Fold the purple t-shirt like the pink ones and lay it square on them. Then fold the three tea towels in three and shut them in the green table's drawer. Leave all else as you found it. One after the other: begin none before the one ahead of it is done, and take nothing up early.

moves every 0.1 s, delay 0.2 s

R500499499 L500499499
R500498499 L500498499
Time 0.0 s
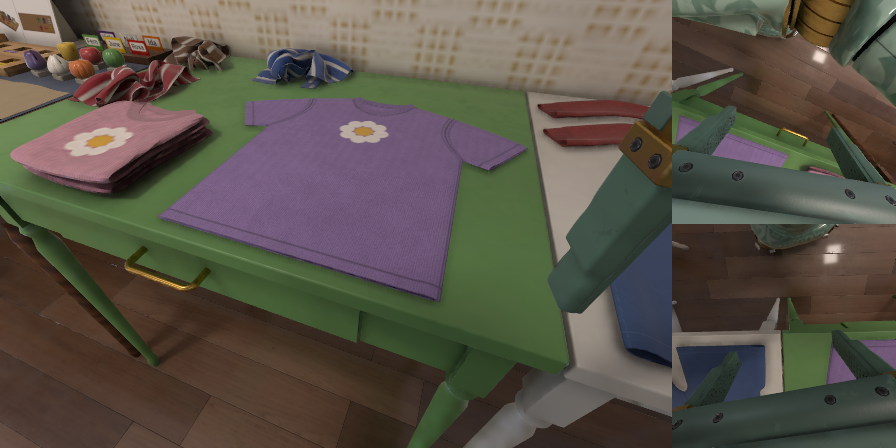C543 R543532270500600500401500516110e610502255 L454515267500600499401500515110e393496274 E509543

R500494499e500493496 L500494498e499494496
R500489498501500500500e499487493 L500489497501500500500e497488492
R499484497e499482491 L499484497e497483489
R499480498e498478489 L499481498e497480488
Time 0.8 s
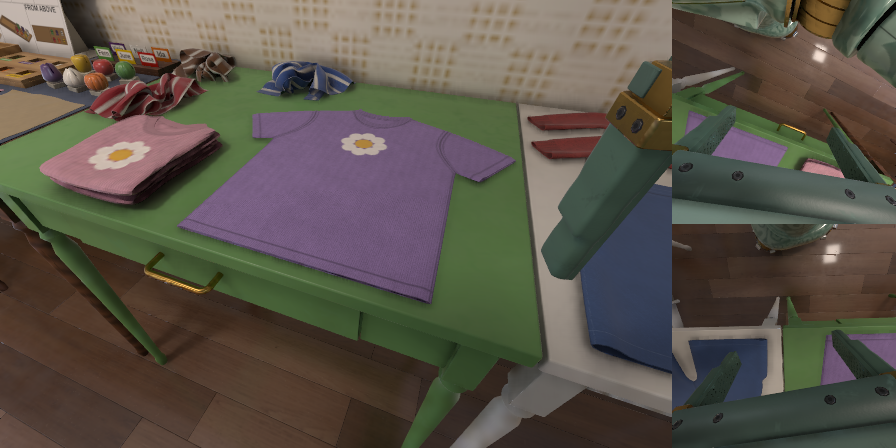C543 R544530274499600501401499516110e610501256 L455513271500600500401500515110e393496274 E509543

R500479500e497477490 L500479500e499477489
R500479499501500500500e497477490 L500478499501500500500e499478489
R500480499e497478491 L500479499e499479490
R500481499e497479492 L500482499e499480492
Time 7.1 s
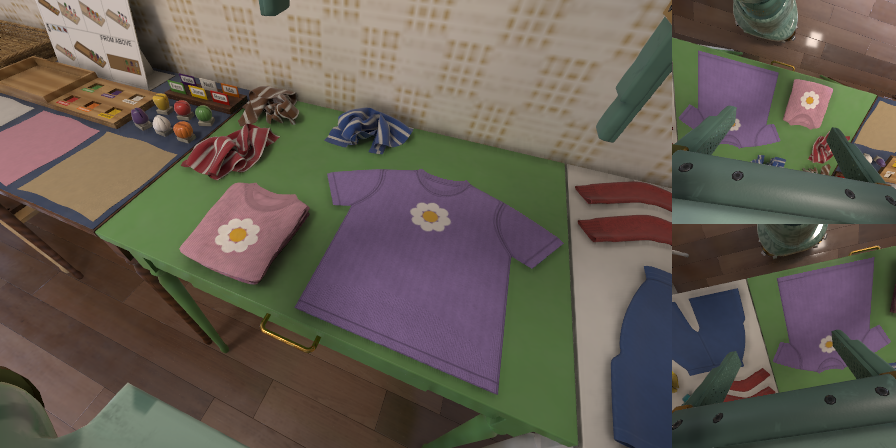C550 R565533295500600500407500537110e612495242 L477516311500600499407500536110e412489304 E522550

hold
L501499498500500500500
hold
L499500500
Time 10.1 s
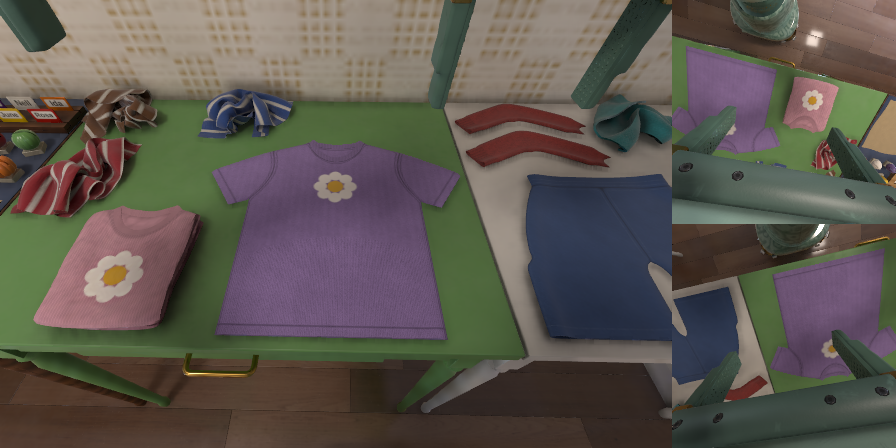C552 R536535309500600499400500500110e601496281 L449517292500600499400500499110e389490264 E500552

R500519499e502521507 L500519499e499521507
R500520500e502522508 L500520499e498522508
R500519500e502521507 L500519500e498521507
R500518499e502521507 L500518500e499521507
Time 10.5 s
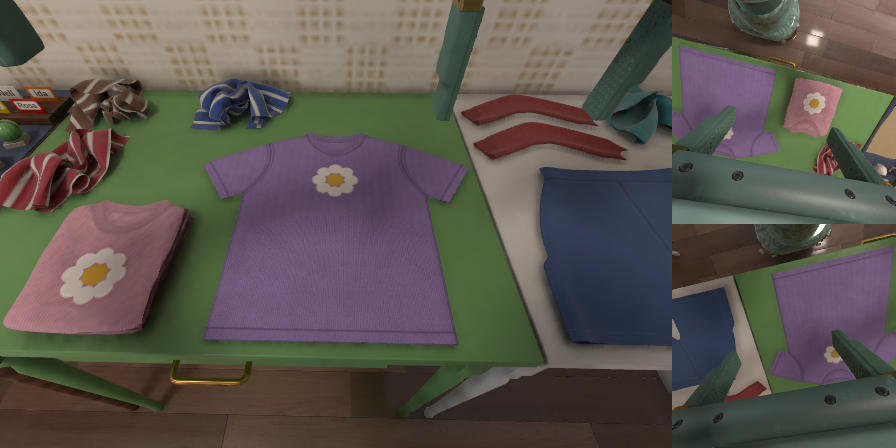C552 R536534304500600499400500500110e602495279 L449517287500600499400500499110e388489262 E500552

R500520499e502523508 L500520499e498523508
R500520499e502522508 L499520499e498523508
R500520499e502522508 L499520499e498523509
R500518499e502522509 L500519498e499522509
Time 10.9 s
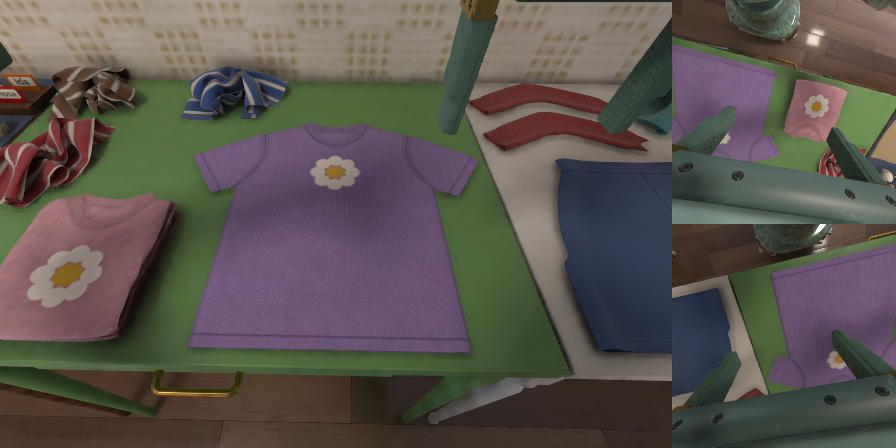C552 R536534299500600499400500500110e603495277 L449516282500600499400500499110e387490260 E500552

R501518498e502522509 L500519498e499521509
R500517498e502520508 L500518498e499520508
R500514498e501518507 L500514497e500518507
R500508498501500500500e500514505 L500508497e501514505
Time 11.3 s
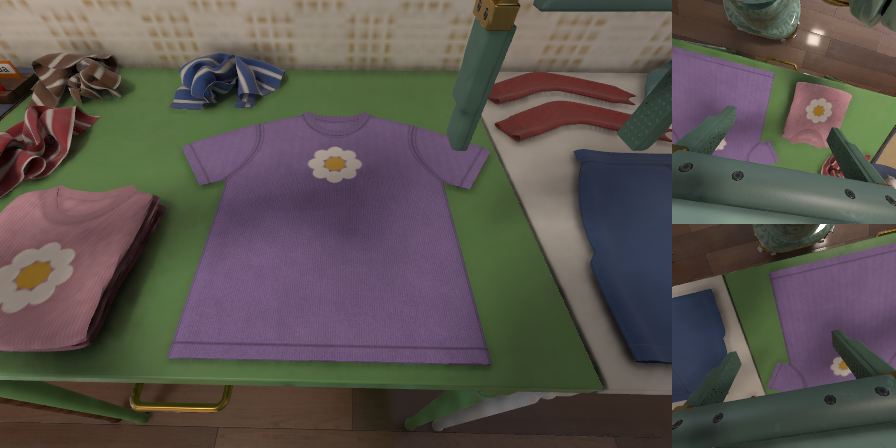C552 R536533293500600499400500500110e604495275 L448515276500600499400500499110e386490258 E500552

R500502498 L500503497501500500500e501507503
R500499498
R500499498
hold
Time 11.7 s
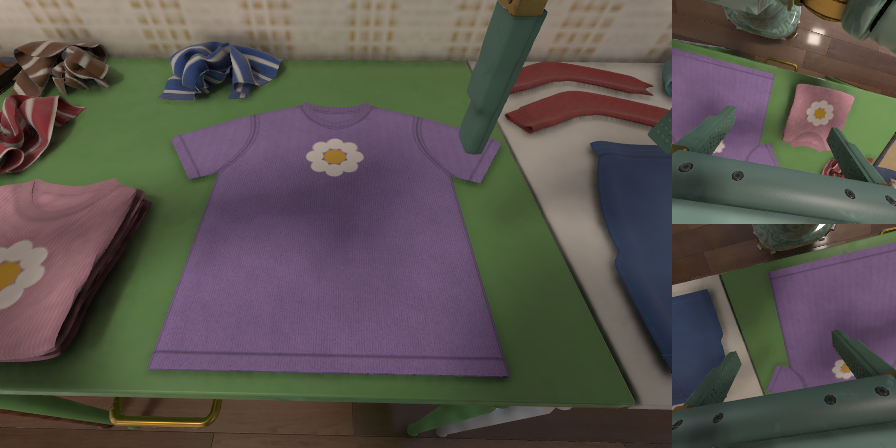C552 R536529289500600500400500500110e604495274 L449512272500600500400500499110e386490257 E500552

hold
R500501509500507500493 L505503515500493500493
R500501518500514500486 L509507529500486500486
R500504523500516500500 L511511536499484500500
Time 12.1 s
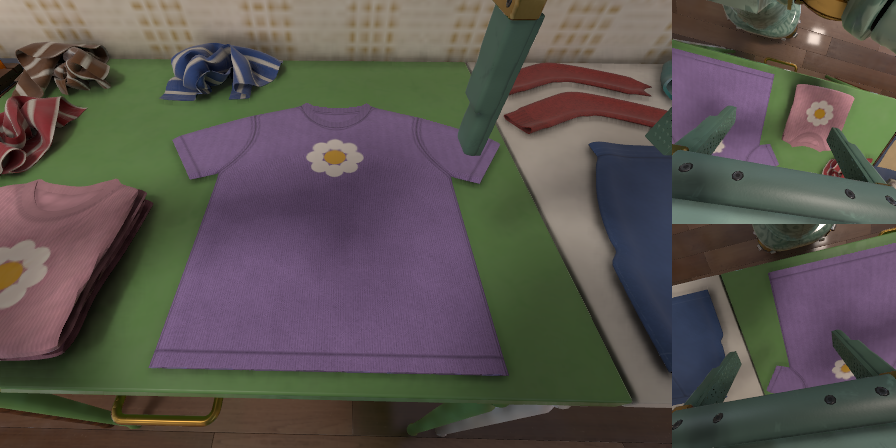C552 R536530290500600500400500501106e604495274 L449513273500600500400500498106e386491257 E500552

R500505523500517500494 L510511535500484500494
R500505522500517500500 L510512533501484500500
R500506522500516500494 L510513533501484500494
R500508523500516500500 L509515534500484500500
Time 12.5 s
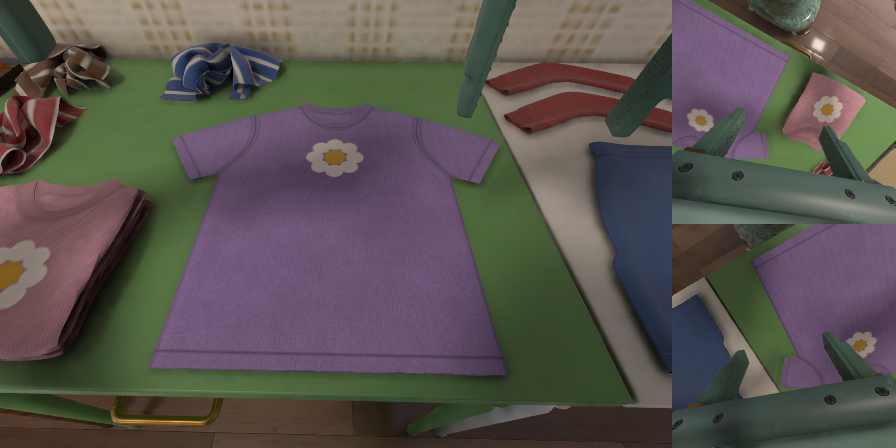C552 R536532300500600500403500526090e602496276 L453518288500600499403500474090e391491264 E500552

R499510523501516500495 L508516533501484500495
R499510523501516500500 L508517532501484500500
R500511523500516500494 L508517531501484499494
R500512524500515500500 L508518531501484499500
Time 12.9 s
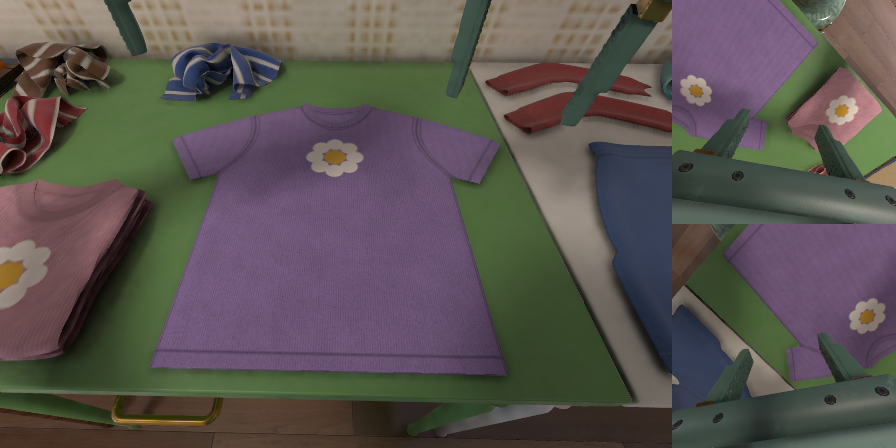C552 R536535310500600500413500549079e600498280 L457525303499600499413499451079e396494272 E500552

R499513523501515500495 L507518531501484500495
R499514523501516500500 L506519531500484500500
R500514524500516500495 L506520531500484500495
R500514524500515500500 L506521530501484500500
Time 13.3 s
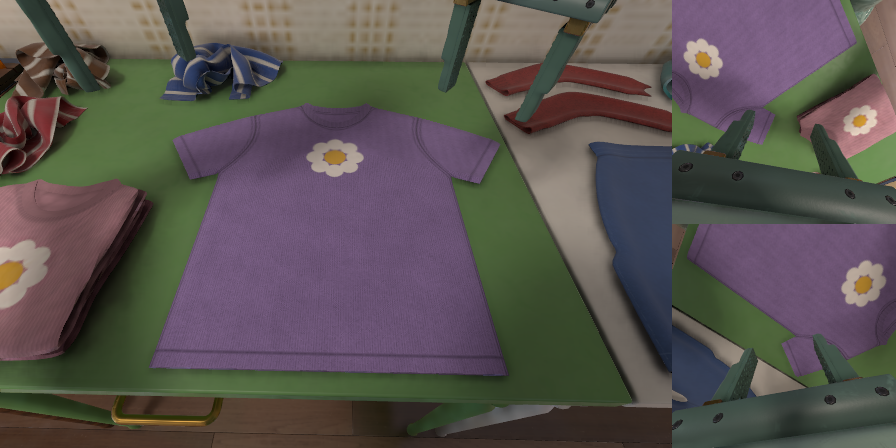C552 R535541321500600500427500568068e597501283 L460533316500600499427499431068e401499279 E500552

R499515524501515500496 L506522530501484500496
R499516524501515500500 L505522529501485499500
R499516524501516500496 L504522529501485499496
R499516524500516500500 L504522529501484500500
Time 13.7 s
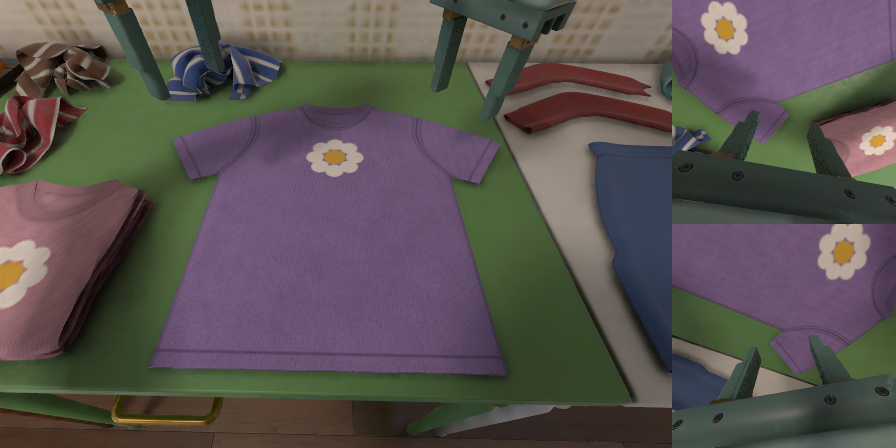C552 R535548332500600499445500584059e593505288 L462543330499600499446499416059e407504286 E500552

R500517525500515500496 L504522528500484500496e516517513
R500519525501515500500 L504524527500485500500e515520512
R498521525501515500497 L503527528501485500497
R498523525501515500500 L502528527501485500500
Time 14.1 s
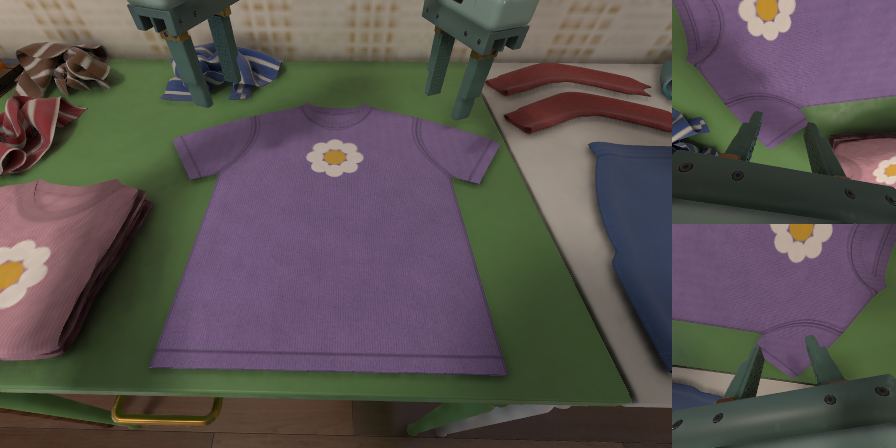C552 R535556343500600499467501594051e587510292 L463553342500600499467499406051e413510292 E500552

R499526525501515499497 L502530526501485499497
R499529526501515500500 L503532526501485499500
R498528524501513500500 L502530523500486500500
R499517515501508500500 L501518514500491500500
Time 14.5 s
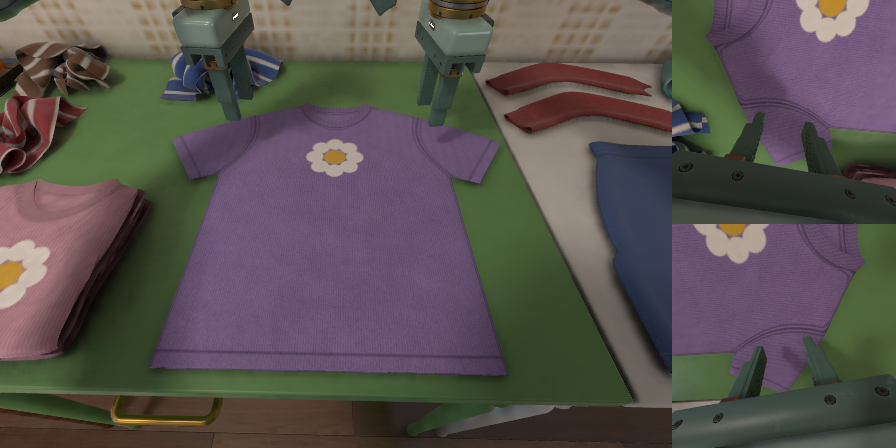C552 R534567354500600499490501599045e579517296 L464566354500600499490499401045e421519296 E500552

L500505504501497500500
hold
hold
R500500500500500500500 L500500500
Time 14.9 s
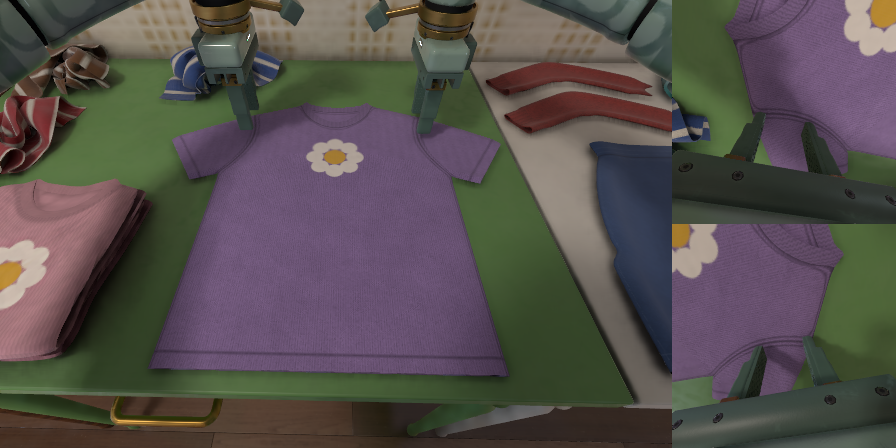C552 R534573360500600500500500600045e574522299 L465573359500600499500499400045e427524299 E500552

hold
R499501499 L500501500
R499504500 L501505501
R500508501 L502508502
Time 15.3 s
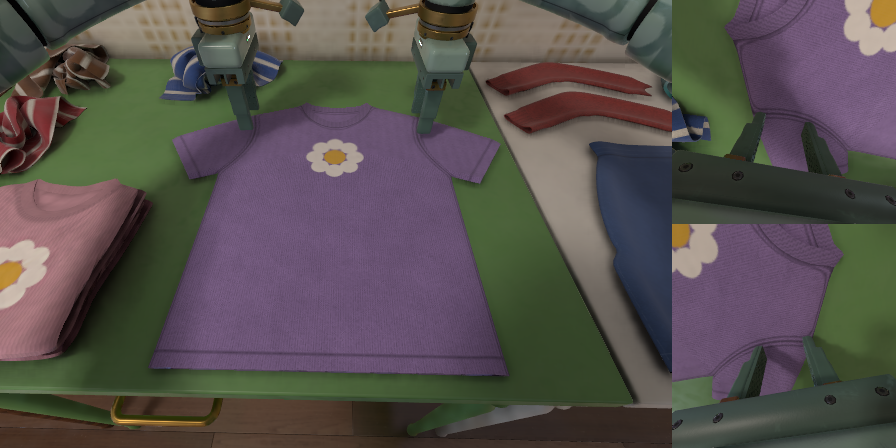C552 R534573360500600500500500600045e573522299 L465573359500600499500499400045e427524298 E500552

R500509501 L501509503
R500507501 L501506502
hold
hold
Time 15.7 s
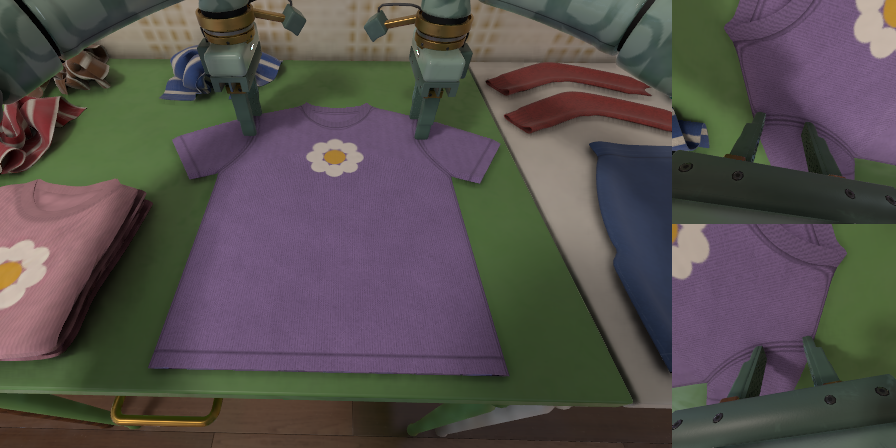C552 R534577360500600500500500600045e573524299 L465577360500600499500499400045e428526299 E500552

hold
L500502499
R500502499 L500503499
L500502500
hold
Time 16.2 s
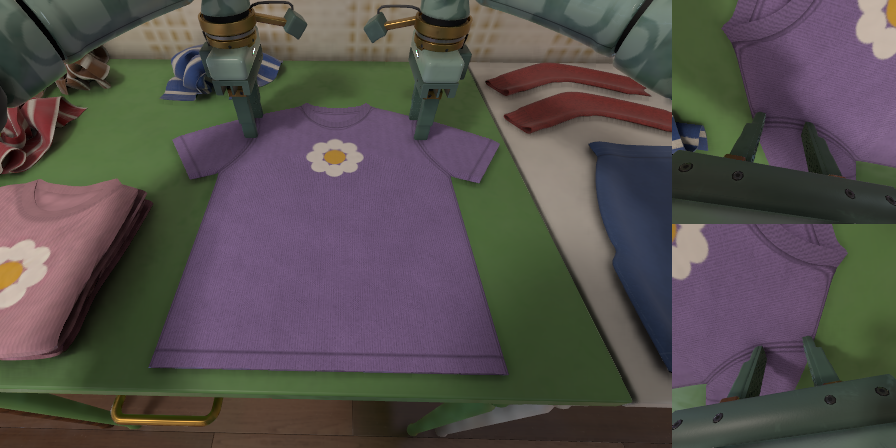C552 R534577360500600500500500600045e573524299 L465578360500600499500499400045e428527299 E500552

hold
R500502500500500500492 L500500500500500500492
hold
R500502499500500500492
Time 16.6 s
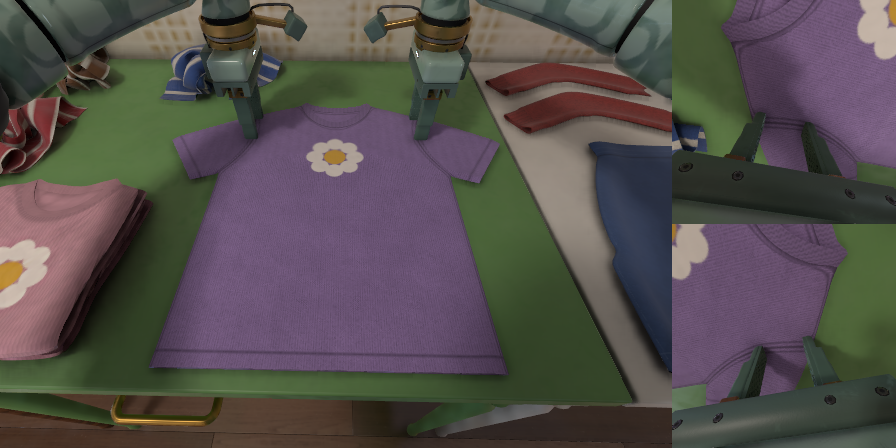C552 R534577360500600500500500600045e573524299 L465578361500600499500499400045e428527299 E500552

hold
hold
R500502500500500500492 L500500499500500500492
hold
hold
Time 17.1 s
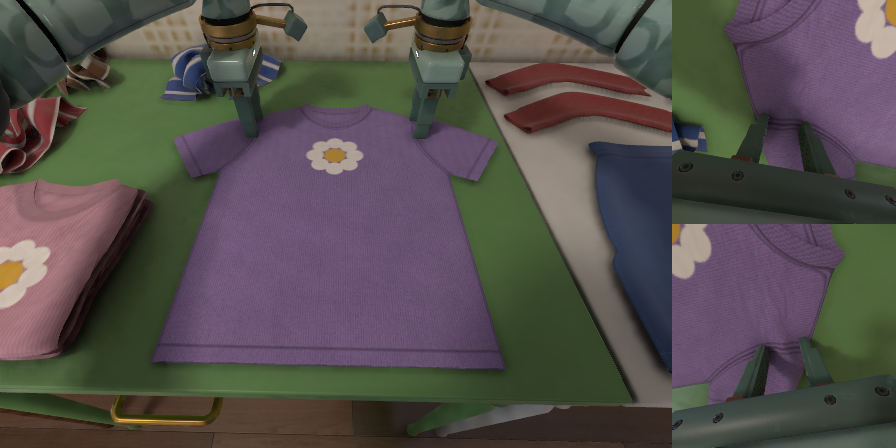C552 R534577360500600500500500600037e573524299 L465578361500600499500499400037e428527299 E500552

L500500500
R500502499500500500493 L500500500500500500493
hold
hold
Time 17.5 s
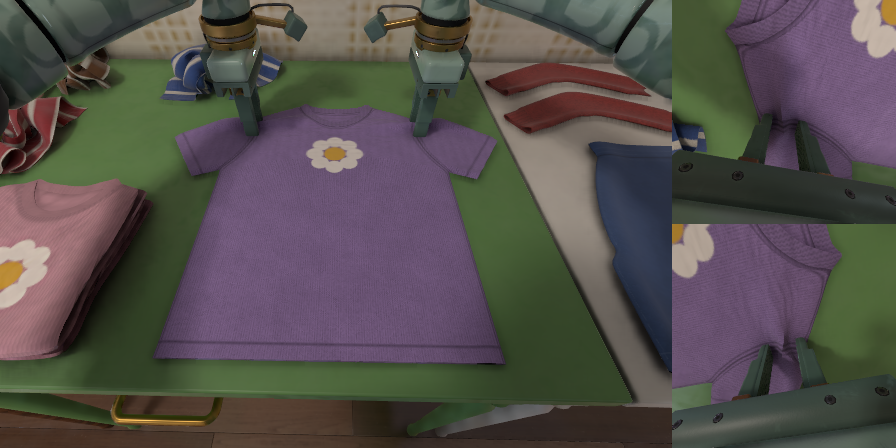C552 R534577361500600500500500600029e573524299 L465578361500600499500499400029e428527299 E500552

R501502500500500500492 L500500500500500500492
hold
hold
R500502499500500499494 L500500500500500500494
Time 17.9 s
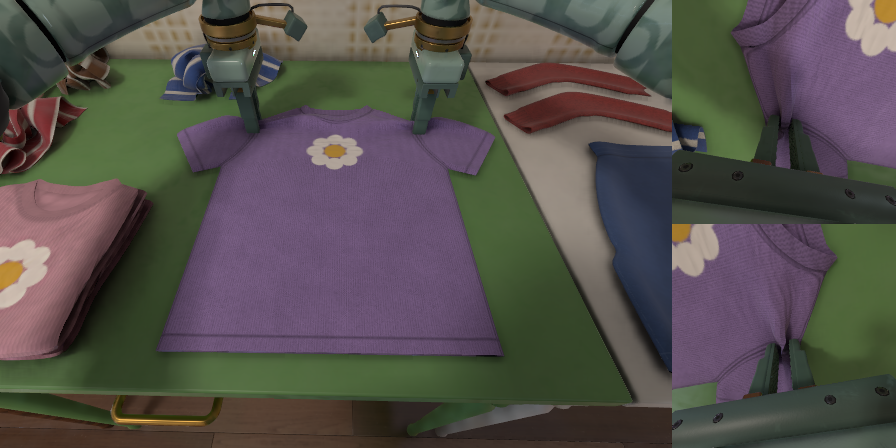C552 R534577361500600500500500600015e573524299 L465578361500600499500499400014e428527299 E500552

hold
hold
R501502500500499500495 L500500500500500500495
hold
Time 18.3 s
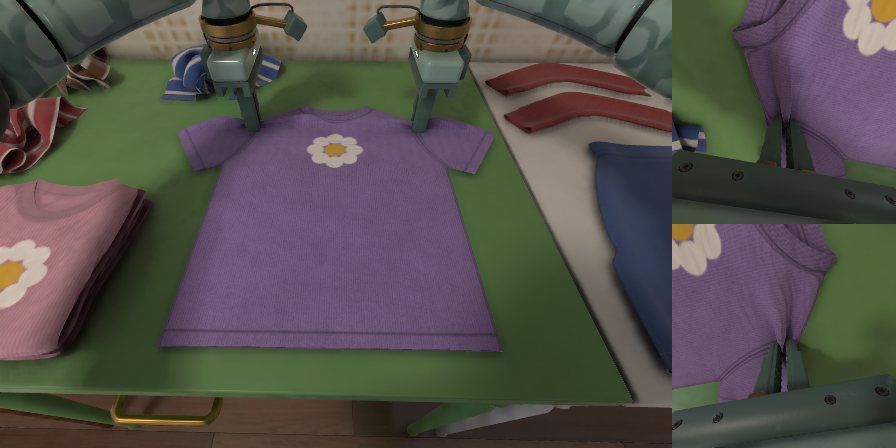C552 R534577360500600500500500600008e573524299 L465578361500600499500499400007e428527299 E500552

hold
hold
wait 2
R501490500502500500500 L500488499503500500500
R501477500505500500500 L500476499506500500500
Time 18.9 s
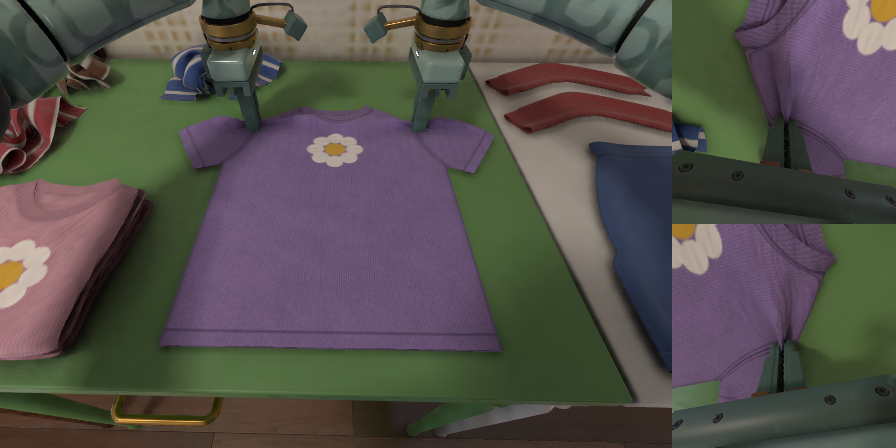C552 R534577361500600500499500600004e573524299 L465578361500600499500499400003e428527299 E500552

R501469499506500500500 L501469499506500500500
R501469499506501500500 L501469499506500500500
R501471500507500500500 L501471500507500500500
R501470500507500500500e509489495 L501471501507500500500
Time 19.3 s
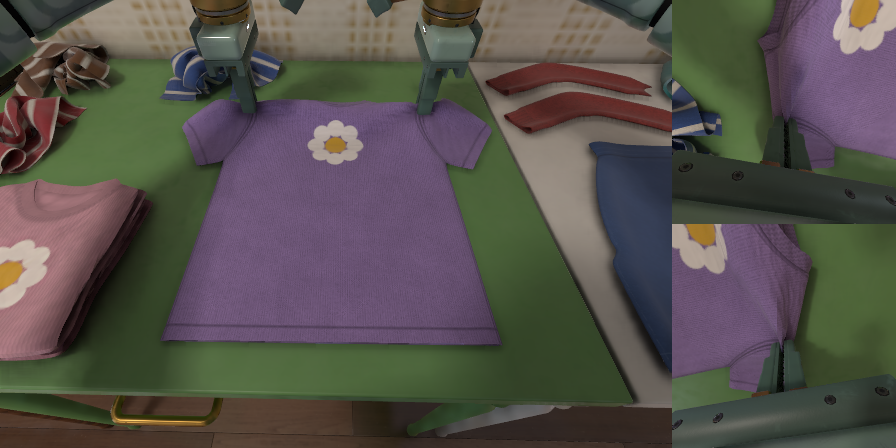C552 R534567361500600507500493600004e576520298 L466568361500600507500507400003e425523298 E500552

R502468500508500500500 L501469500508500500500
R502469501508500500500 L502469500508500500500
R502469501508500500500 L501469501508500500500
R502469501509500500500 L501469501509500500500
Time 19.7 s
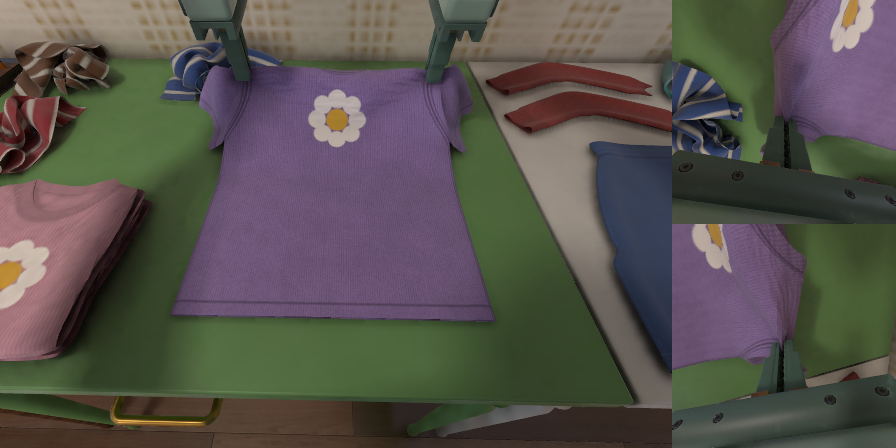C552 R535554361500598518500482598004e579514295 L466555361500598518500518402003e422516296 E500552

R502468502510500499500 L502469502510500500500e497491497
R502468503510500499500 L502468502510499500500e498490496
R502469503510500500500 L502469503510500500500
R502468503511500500500 L502468503511500500500
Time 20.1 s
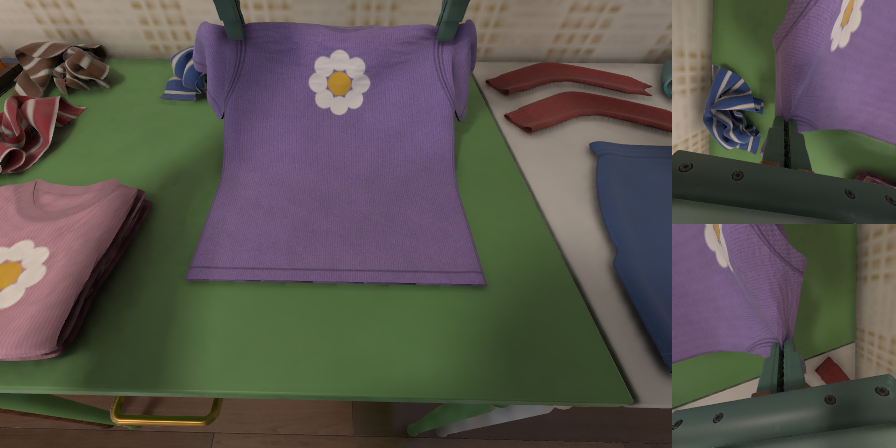C552 R535540362500595532500468595004e582507293 L467542362500595531500531405003e421510294 E500552

R502468504511500500500 L502468503511500500500
R503467504512500500500 L502467504512500500500
R503467504512500500500 L503467504512500500500
R503466504512500500500 L503466504512500500500
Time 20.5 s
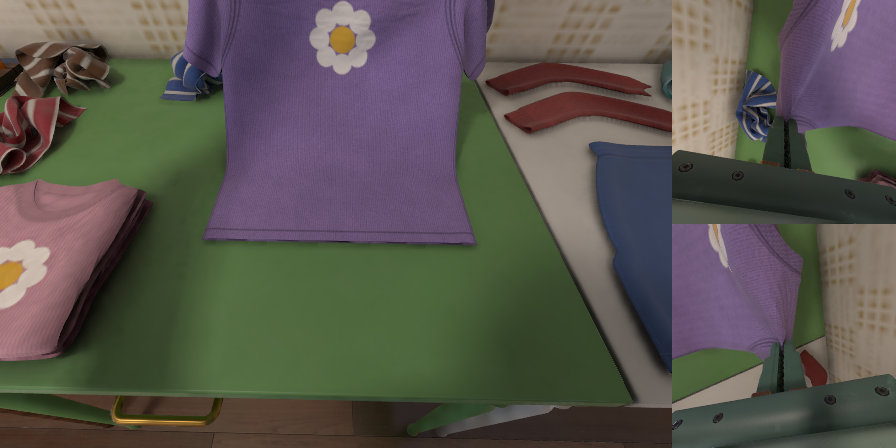C552 R536528364500590544500456590004e584502290 L468530364500590544500544410003e420505292 E500552

R502466505512500500500 L503466504512500500500
R502466505512500500500 L502466505512500500500
R503466505512500500500 L502466505512500500500
R503465505512500500500 L502466505512500500500
